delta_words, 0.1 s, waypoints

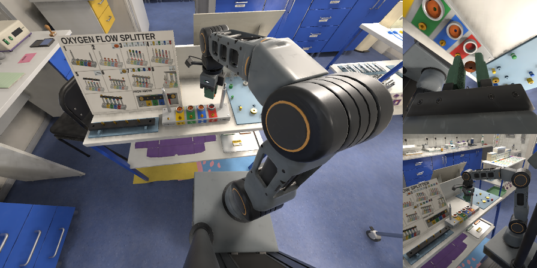R 38 379 425, 0 100 0, 40 0 92, 21. Base. Camera 495, 0 86 52, 100 0 0

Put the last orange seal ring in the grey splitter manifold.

R down 35 cw 3 close 4 B501500500
